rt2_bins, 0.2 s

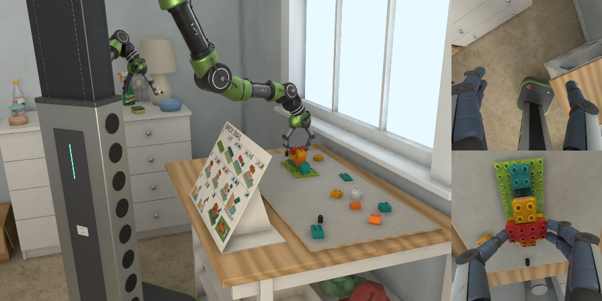R 542 -492 95, -3 5 -100, -61 79 6, 57, tips 0 -37 144, 12 38 146, -12 38 146. L 474 222 306, 19 9 -98, 19 -98 -6, 126, tips 0 75 145, 12 -74 147, -12 -74 147. Base. Camera -1102 -1009 634, 85 44 -30, 45 -89 -4

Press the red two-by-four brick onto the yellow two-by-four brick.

0 128 128 127 128 128 128 169 128 129 128 128 128 128 128 129 128 128 128 128 128 128 128 0 128 128 128 128 128 128 128 128 128 128 128 128
